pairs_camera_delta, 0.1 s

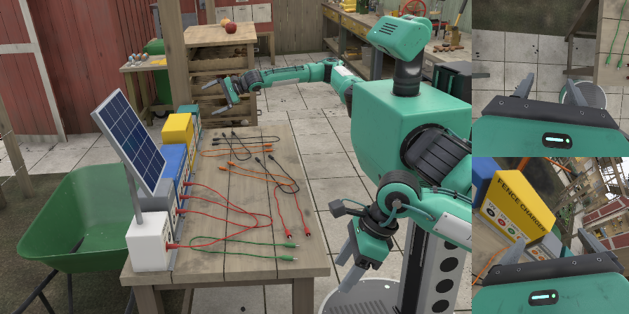R -113 -246 1704, -91 37 18, -37 -93 8, 110. L 219 236 801, -35 82 46, 13 -44 89, 66. Base. Camera 1610, -8 -90 -44

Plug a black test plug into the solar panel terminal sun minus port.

R: position x=+27 y=+21 z=+34 rotation rx=-12.9 ry=+16.3 rz=-6.1 | L: position x=+1 y=+0 z=+0 rotation rx=+0.0 ry=-0.1 rz=+0.1 | base forward=+0 left=+0 turn_left=+0.0
